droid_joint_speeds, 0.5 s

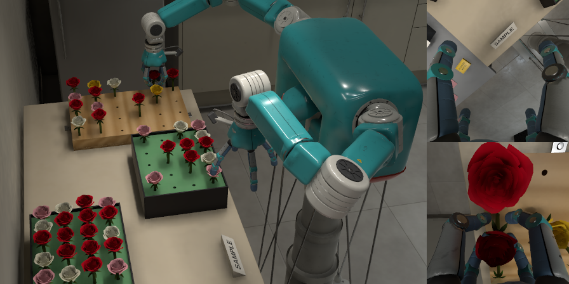R joints 44 87 -65 83 96 -66 -37, 406 -582 47, 1 1 -100, 74 67 1, 30, tips 0 -21 123, 22 0 123, 0 22 123, -20 0 124. L joints 86 68 -55 123 -69 101 -13, 349 227 305, 0 0 -100, 0 -100 0, 126, tips 0 73 123, 73 0 123, 0 -73 123, -73 0 123. Torso joints 511. Base. Camera 752 1315 1259, -23 -76 -61, -96 26 3

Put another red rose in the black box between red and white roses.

[-0.01, -0.02, 0.00, -0.02, -0.01, 0.02, 0.00, 0.90, 0.000, 0.015, 0.000, -0.017, 0.000, 0.000, 0.000, -0.013, 0.000, 0.016, 0.000, 0.000, 0.00, 0.00, 0.00, 0.00, 0.00, 0.00, 0.00, 0.00, 0.000, 0.000, 0.000, 0.000, 0.000, 0.000, 0.000, 0.000, 0.000, 0.000, 0.000, 0.000, 0.000, 0.000, 0.000, 0.000]
